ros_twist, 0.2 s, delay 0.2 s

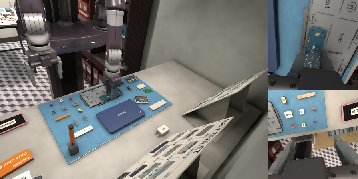R 299 -226 155, 1 0 -100, -1 -100 0, 94. L 398 35 28, 0 0 -100, -100 1 0, 35. Base. Camera 932 -361 578, -55 58 -60, 64 75 14

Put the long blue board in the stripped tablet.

right_twist: {linear: {x: 0.000, y: 0.000, z: 0.000}, angular: {x: 0.00, y: 0.00, z: 0.00}}
right_gripper: {position: 0.094}
left_twist: {linear: {x: 0.000, y: 0.000, z: 0.000}, angular: {x: 0.02, y: 0.01, z: 0.00}}
left_gripper: {position: 0.050}
cmd_vel: {linear: {x: 0.000, y: 0.000}, angular: {z: 0.00}}
